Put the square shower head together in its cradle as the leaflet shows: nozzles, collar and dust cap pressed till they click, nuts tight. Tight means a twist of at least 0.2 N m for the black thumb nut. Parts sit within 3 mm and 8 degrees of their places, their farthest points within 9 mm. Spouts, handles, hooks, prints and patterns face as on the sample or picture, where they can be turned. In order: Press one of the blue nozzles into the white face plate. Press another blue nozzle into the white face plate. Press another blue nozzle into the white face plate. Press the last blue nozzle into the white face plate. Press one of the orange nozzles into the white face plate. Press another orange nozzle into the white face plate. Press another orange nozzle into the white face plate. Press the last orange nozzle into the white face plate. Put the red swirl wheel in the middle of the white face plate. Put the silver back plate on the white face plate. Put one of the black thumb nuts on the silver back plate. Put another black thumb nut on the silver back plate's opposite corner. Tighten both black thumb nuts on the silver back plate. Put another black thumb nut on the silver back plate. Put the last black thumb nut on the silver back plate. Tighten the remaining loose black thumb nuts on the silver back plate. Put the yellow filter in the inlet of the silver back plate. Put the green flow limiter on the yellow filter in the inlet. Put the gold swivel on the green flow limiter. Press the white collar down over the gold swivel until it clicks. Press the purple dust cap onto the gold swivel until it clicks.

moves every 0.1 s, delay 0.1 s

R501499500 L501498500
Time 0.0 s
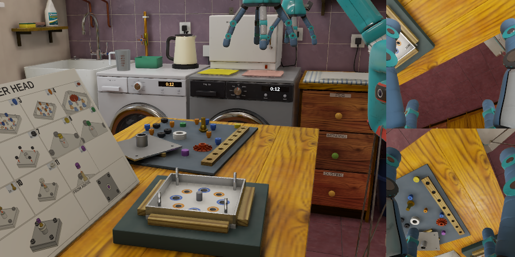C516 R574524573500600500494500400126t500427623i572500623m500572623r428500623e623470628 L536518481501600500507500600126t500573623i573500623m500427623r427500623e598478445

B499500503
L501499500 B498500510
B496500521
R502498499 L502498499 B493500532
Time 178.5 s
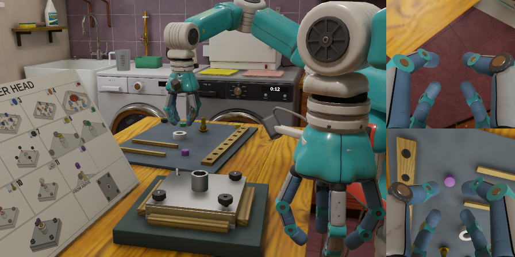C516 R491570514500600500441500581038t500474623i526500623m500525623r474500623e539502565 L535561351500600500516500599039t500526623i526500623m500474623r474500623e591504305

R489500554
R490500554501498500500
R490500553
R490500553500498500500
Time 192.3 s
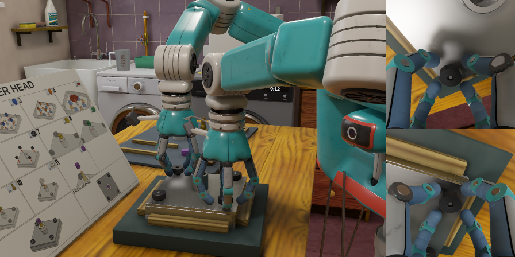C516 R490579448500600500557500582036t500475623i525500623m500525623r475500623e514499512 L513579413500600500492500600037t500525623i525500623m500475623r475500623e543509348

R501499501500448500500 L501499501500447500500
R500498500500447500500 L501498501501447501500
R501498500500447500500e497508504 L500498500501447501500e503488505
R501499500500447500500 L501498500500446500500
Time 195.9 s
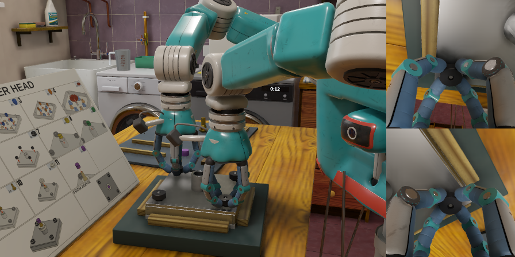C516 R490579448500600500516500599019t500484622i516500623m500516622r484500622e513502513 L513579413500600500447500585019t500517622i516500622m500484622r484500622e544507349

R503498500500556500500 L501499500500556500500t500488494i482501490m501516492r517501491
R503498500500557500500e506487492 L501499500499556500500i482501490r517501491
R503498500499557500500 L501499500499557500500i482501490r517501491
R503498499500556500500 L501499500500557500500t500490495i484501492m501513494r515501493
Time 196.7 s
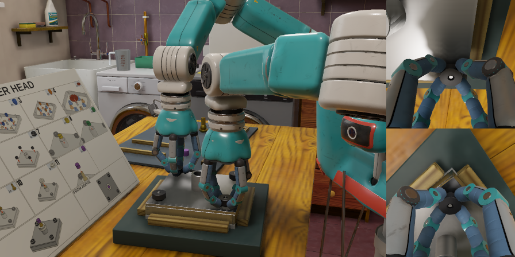C516 R490579448500600500597500475019t500484622i515500622m500516622r483500622e518492507 L513579413500600500589500545019t500517622i516500623m500484622r484500622e542515347

R503499499500556500500 L501499500500556500500i487502494r511502495
R503499499500556500500t500507497i489500495m500489495r511500495 L501499500499556500500t500495498i492501497m500506498r507501497
R503499499500557500500t500501499i498500499m500498499r502500499 L501499500499557500500t500499500i498500500m500501500r501500500e499505500
R503499499500539500500t500499500i501500500m500501500r499500500 L501499500500539500500t500501500i501500500m500499500r499500500
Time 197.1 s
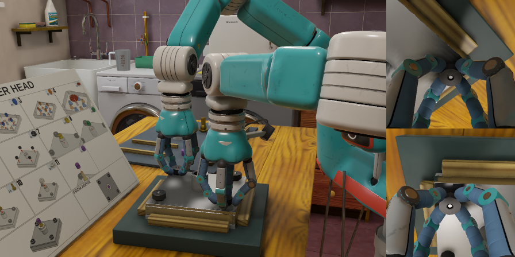C516 R490579448500600500546500411019t500484622i515500622m500516622r483500622e522487502 L513579413500600500593500464020t500517622i517500623m500484622r484500622e541519346

R502499499500498499500t500498500i503500500m500502500r498500500 L501499500500498500500t500502500i502500500m500498500r498500500
R502499500500463499500t500497500i504500500m500503500r498500500 L501499500500464500500t500504499i503500499m500497499r496500499
R501499500500448500500t500495500i507500500m500506500r496500499 L501499500500450500500t500506500i506500500m500495500r494500500
R501498500500446501500t500494500i507500500m500506500r495500499 L501499500500447500500i507500499m500494500r494500500e501491503
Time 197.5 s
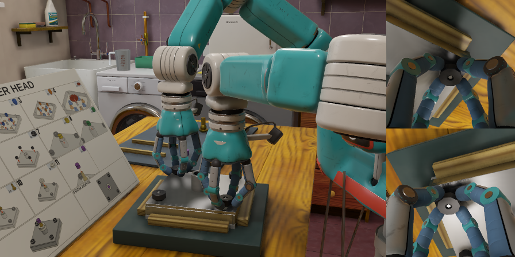C516 R490579448500600500539500408024t500481623i518500622m500518623r480500623e522487502 L513579413500600500590500456025t500520622i519500623m500481623r481500623e541519346

R501498500500447500500r496500500 L501498500500447500500i505500500
R501499501500447500500i503500501m500503501e493510510 L501498500500447501500
R500499500500447500500 L501498500501447501500
R501498500500447500500 L501499500501447501500
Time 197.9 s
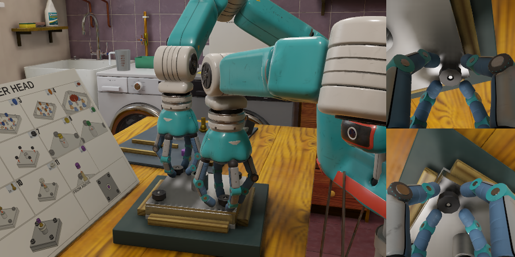C516 R490579448500600500593500464035t500475623i524500623m500524623r475500623e518492507 L513579413500600499594500533035t500524623i525500623m500476623r476500623e542515347

R501498500500447500500m500501500 L501499500501447500500t500501500
R501499501500447500500t500500501 L501498501500447500500
R500499500500447500500 L501498500500447500500e502489504
R501499500500447500500 L501499501500447501500
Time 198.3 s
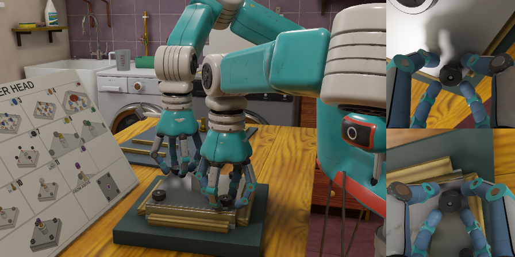C516 R490579448500600500592500540037t500475623i525500623m500525623r475500623e515497511 L513579413500600500544500590036t500525623i525500623m500475623r475500623e543513347

R501498500500447500500e496509506 L500498500501447501500
R501498500500447500500 L501499500501448500500
R500498500500447500500 L501498500500447500500
R500499501500447500500e497508505 L501499501500447500500
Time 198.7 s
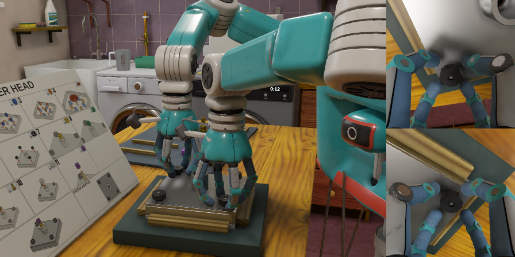C516 R490579448500600500536500593037t500475624i525500623m500525623r475500623e513501513 L513579413500600500468500595036t500525623i525500623m500475623r475500623e543508348

R501499501500448500500 L501498501501448501500
R501498500500448500500 L501498499500448501500e503488505
R501499500500447500500 L501498500500447500500
R501499500500446500500 L501499501501447500500
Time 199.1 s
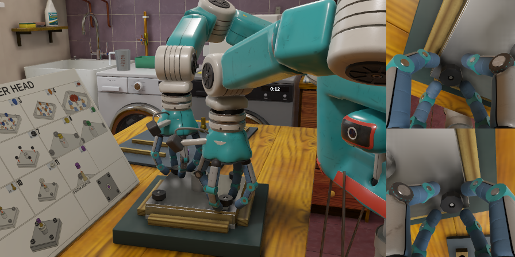C516 R490579448500600500460500592037t500475624i525500623m500525623r475500623e512505515 L513579412500600500410500544036t500525623i525500623m500475623r475500623e544504350

R501499500500446500500 L501499500501447500500
R501498500500447500500e498506502 L500498499500447500500e504487508
R501498501500447500500 L500498501500447500500
R501498501500447500500 L501498501500448501500
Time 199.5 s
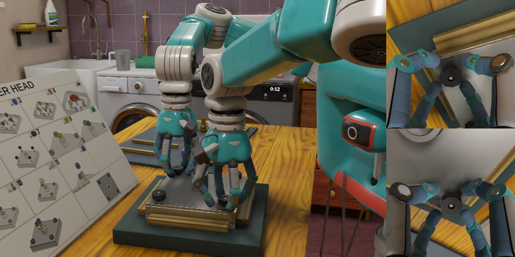C516 R490579448500600500407500536037t500475624i525500623m500525623r475500623e510509516 L513579412500600500405500468036t500525623i525500623m500475623r475500623e546499353

R500499500500448500500 L501499500500448501500
R500499500501447501500 L501499500501447500500
R501499500501446501500e499504501 L501498501501447500500
R501498500500447500500t500506500i494500500m500495500r504500500 L501498500500447500500t500496500i496500500m500504500r504500500
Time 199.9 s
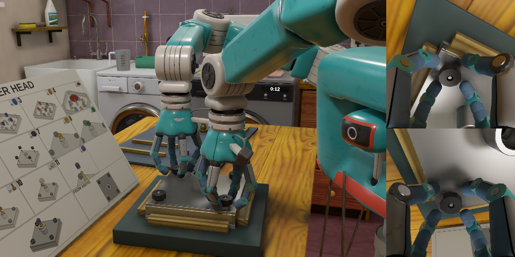C516 R490579448500600500408500460037t500475624i525500623m500525623r475500623e509513517 L513579413500600500455500411036t500525623i525500623m500475623r475500623e548494356

R501498500500447500500 L501498500500447500500
R501499500500456500500t500506500i494500500m500495500r504500500 L501499501501456500500i496500500
R501499500501475500500t500506500i494500500m500495500r504500500 L501499500501475500500t500496500i496500500m500504500r504500500
R501499500500492500500t500506500i494500500m500495500r504500500 L501499500500492500500i496500500m500504500r504500500
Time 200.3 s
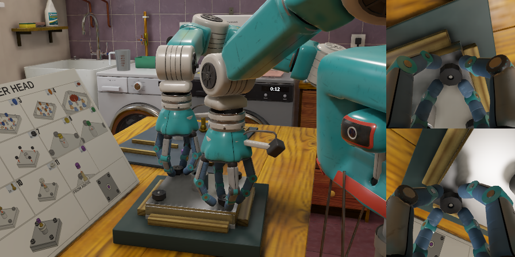C516 R490579448500600500459500409027t500480624i520500624m500521623r478500623e509515518 L513579413500600500527500404030t500522623i522500623m500478623r478500623e550489361

R501498500500499500500t500506500i494500500m500495500r504500501 Lt500496500i496500500
Rt500501499i499500499m500499499r505500500 Lt500496500i495500500m500504500r504500500
R500499500t500505498i494500498m500495498r503500499 L501498500t500501500i499500500m500504500r502500500
R500499500500508500500t500510495i486500493m500487494r510500494 L501498500500509500500t500499499i497500499m500502499r502500499
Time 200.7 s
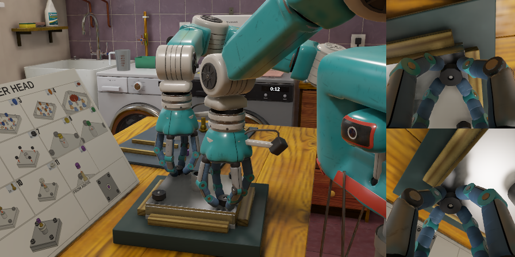C516 R490579448500600500466500406022t500483625i517500625m500519624r481500624e509515518 L513579413500600500534500406024t500519623i519500623m500482623r481500623e550489361

R501499500500528500500t500513493i482500491m500484492r513500492e501495498 L501499500500529500500t500493497i490500495m500509496r510500496
R501499500500545500500t500512494r513500493 L501499500499545500500t500487494i483500491m500516491r517500491
R501498500499552501500t500512494i483500491m500484492r513500494 L501499500499551500500t500486493i481500489m500518490r518500490
R500498500499554501500t500511495i484500492m500485493r512500495 L500499500500553500500t500488494i482500490
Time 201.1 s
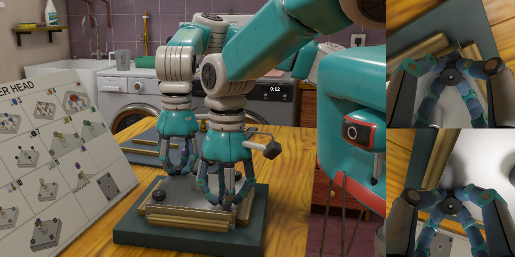C516 R490579448500600500435501424019t500485623i516500624m500517623r483500622e509514517 L513579413500600500497500400020t500517622i517500622m500484622r483500622e549491359

R500498500500553500500e502492496 L500498500500553500500
R501498501500553500500 L500498500499553500500e497510493
R501498501500553500500t500513494i482500491m500484492r514500493 L500498500499553500500
R501498501499554500500t500512494i483500491r513500493 L501498500500554500500
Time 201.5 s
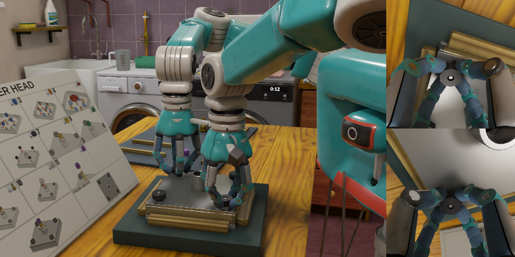C516 R490579448500600500400500492019t500485624i516500624m500518623r483500623e510511517 L513579413500600500428500431019t500516622i516500622m500484622r484500622e547497355

R501499501500553500500t500513493i481500489m500482491r515500492e503490497 L500498500500553500500
R501498501500554500500t500514492i479500488m500481490r516500491 L500498500500553500500
R501498501500553500500t500515492i478500488m501480489r517500491 L500498500500553500500
R502499501500553500500 L500498500500553500500
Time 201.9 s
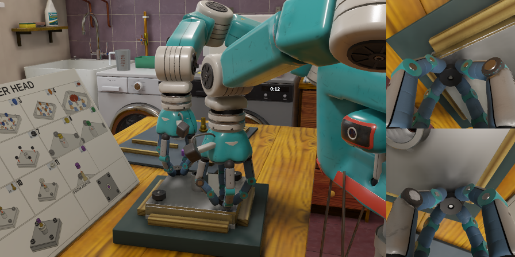C516 R490579448500600500425500566019t500485623i516500624m500517623r483500622e511507516 L513579413500600500400500503019t500516622i516500622m500484622r484500622e545502351

R502498501500553500500m501480489 L501498500499553501500
R502498501500553500500e504489496 L501498500499553501500e498507497
R503498501500553500500 L500498500499553500500
R503498501500554500500 L501499500500554500500
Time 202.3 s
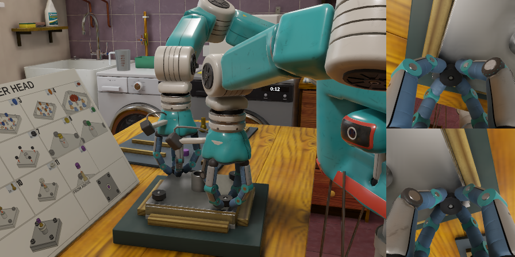C516 R490579448500600500493500600019t500485623i516500624m500517623r483500622e512504514 L513579413500600500431500572019t500516622i516500622m500484622r484500622e544507349

R503499501500553499500 L501499500500553500500
R503499501500553499500e505489494 L501498500499553500500
R503498500500553500500 L501498500499553500500
R504499500500553500500 L501499500500553500500e499506498
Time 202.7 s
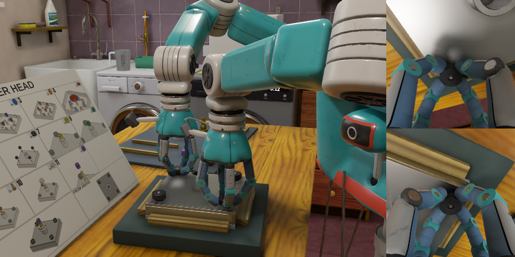C516 R490579448500600500566500575019t500485623i516500624m500517623r483500622e514500512 L513579413500600500503500600019t500517622i516500622m500484622r484500622e543511348

R504499500500553499500 L501499500500554500500
R504499500500554499500m501481490 L501498500499554500500
R504499499500553500500e507487490 L501498500499553500500
R504499499500553500500m501481490e508486489 L501499500499553500500
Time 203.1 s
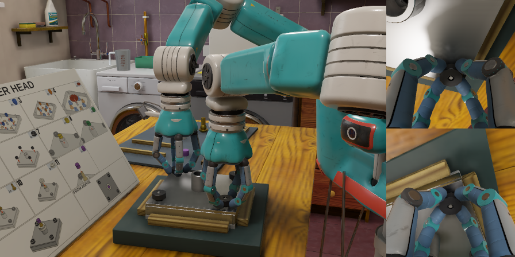C516 R490580448500600500600500506019t500485624i515500624m500517623r483500622e516495510 L513579413500600500573500569019t500517622i516500622m500484622r484500622e542514347

R504499499500553499500m501481490e508488489 L501499500499553500500
R503499499499553499500m501481490 L501499500499554499500
R503499499500553500500m501481490 L501498500500553499500
R503499498500553500500t500509495i487500493m501488494r511500495 L501499500500553500500t500493497i489500495m500510495r510500495
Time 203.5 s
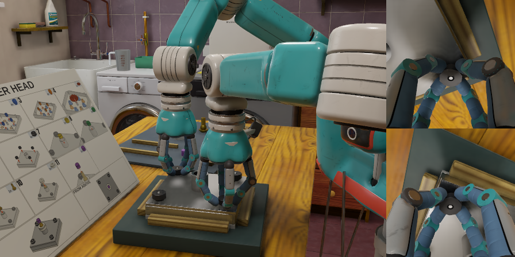C516 R490579448500600500575500434019t500485623i515500624m500517623r483500622e520490505 L513579413500600500600500496019t500517622i516500622m500484622r484500622e542517346

R503499498500552499500t500502499i498500499m500498499r502500499 L501499500500553500500t500499499i498500499m500502499r502500499
R503499499500536499500t500499500i501500500m500501500r499500500 L501499500499537500500t500501500i501500500m500499500r499500500e500500500
R503499499500497500500t500498500i502500500m500502500r498500500 L501499500500497500500t500502500i502500500m500498500r498500500
R502499499500463500500t500497500i503500500m500503500r497500500 L501499500500463501500t500503500i503500500m500497500r497500500
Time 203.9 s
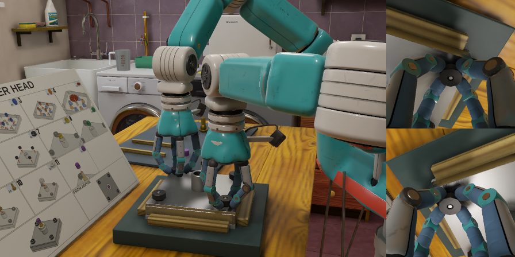C516 R490579448500600500515500401022t500483624i516500624m500518623r481500623e523486500 L513579413500600500574500433021t500518622i518500623m500483622r483500622e541520346

R501499500500448500500t500494500i507500500m500506500r495500500 L501499500500448500500t500505500i505500500m500495500r495500500
R500499500499446500500t500492499i508500500m500506500r492500500 L501498500501446500500t500506500i506500500m500494500r494500500
R501499500500446500500r495500500 L501498500501446501500m500495501r495500501
R501498500500447500500t500497499r499500500 L501498500500447501500t500502501
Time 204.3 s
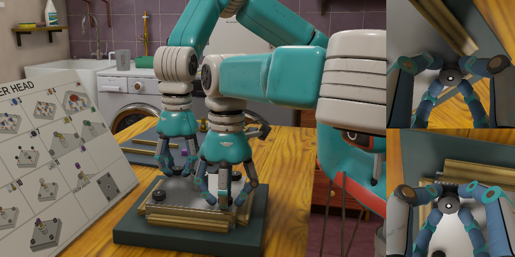C516 R490580448500600500572500431033t500477624i522500624m500523623r476500623e519490505 L513579413500600500600500492031t500523622i522500623m500478622r478500622e542518346

R501498500500447500500 L501498500500447500500e501491503
R500498501500447500500t500501500 L501498500501447500500
R501499500500447501500 L501499500501447501500
R501499500500447501500e496509506 L501499500500447500500
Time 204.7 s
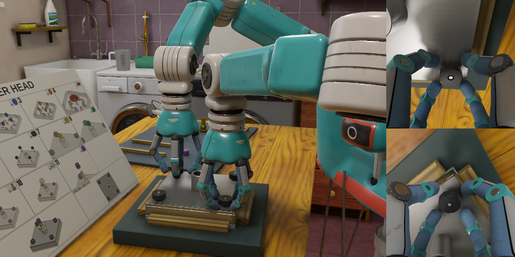C516 R490579448500600500600500502038t500474623i525500624m500525623r475500623e516495509 L513579413500600500576500565036t500525623i525500623m500475623r475500623e542514347

R501499501500447500500 L500498500500447500500e502489504
R501498501500447500500 L501498501500448501500
R501498500500447500500 L501498500500447501500
R501499500500447500500 L501499500501447500500
